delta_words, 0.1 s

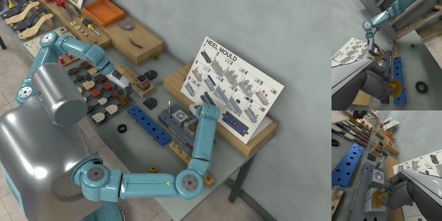R 118 1065 795, -2 100 1, -19 -2 98, 8, tips 15 34 124, 24 56 125, 6 57 125. L -199 998 894, 0 100 0, -95 0 32, 7, tips 15 -33 125, 24 -56 126, 6 -53 125. Base. Camera 1176, 0 78 63, 100 1 0

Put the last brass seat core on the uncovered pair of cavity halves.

R down 5 close 8t501511497i499494498m500495498 L up 1 close 7t502488497i498509497m500504498 B500500500
